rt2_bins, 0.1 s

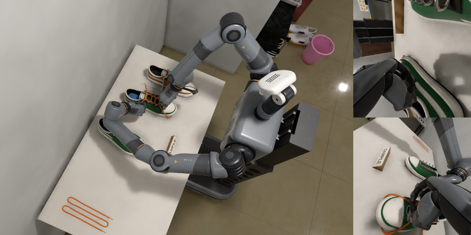R 449 -37 116, 9 -16 -98, 36 93 -12, 0, tips 17 37 107, 24 53 108, 6 44 70, -13 41 62. L 588 20 82, 19 -75 -63, 97 4 24, 0, tips 17 -40 108, 24 -49 109, 6 -45 64, -14 -43 56. Base. Camera 324 526 1452, 3 -35 -93, -92 -38 11

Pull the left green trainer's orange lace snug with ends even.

0 127 132 126 117 119 121 246 128 128 128 128 128 128 128 128 128 128 128 129 127 127 130 128 128 128 255 128 128 128 128 128 128 128 128 128 128 128 128 128 128 128
